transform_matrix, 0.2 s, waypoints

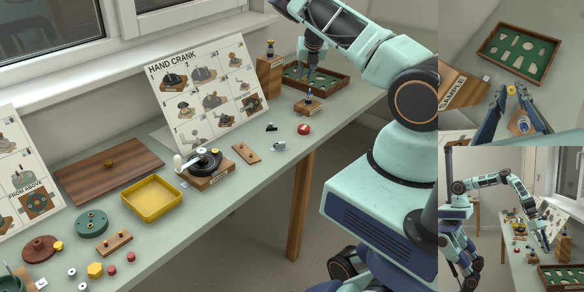R 612 -435 846, 36 -35 -86, -67 -74 1, 24. Camera -155 601 1418, 64 -50 -58, -64 -77 -3
matrix: 0.641 -0.675 0.365 0.612 -0.578 -0.738 -0.349 -0.435 0.505 0.013 -0.863 0.846; gripper: 0.024

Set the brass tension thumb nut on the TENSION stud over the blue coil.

matrix: 0.676 -0.635 0.374 0.580 -0.545 -0.772 -0.326 -0.409 0.496 0.016 -0.868 0.876; gripper: 0.018
